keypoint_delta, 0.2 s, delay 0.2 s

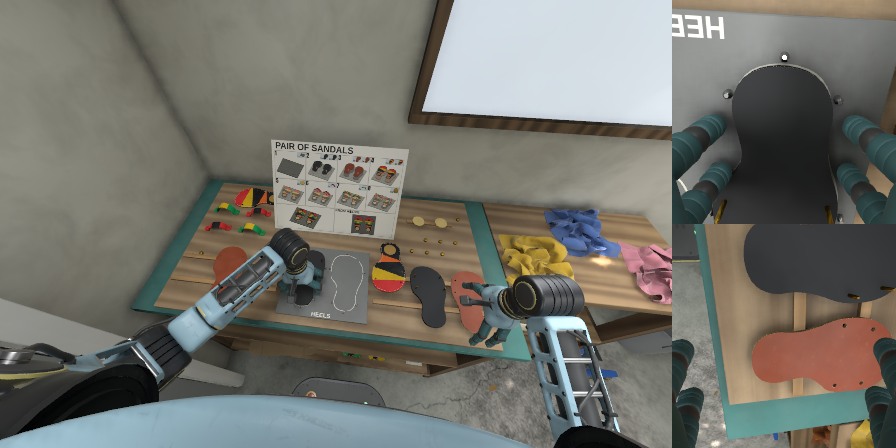R 347 603 179, 2 99 17, 11 -17 98, 112, tips 19 -66 131, 19 66 131, -19 66 131, -19 -66 131. L -99 681 283, 2 100 1, -100 2 8, 74, tips 19 45 131, 19 -45 131, -19 -45 131, -19 46 131. Base. Head 6 53. Camera 1566, 0 80 60, 100 0 0

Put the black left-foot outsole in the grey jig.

R497497505510495515479505477t500512500i500488500m500488500r500512500 L498484500496501499505500500t500501500i500500500m500500499r500499500 B500500500
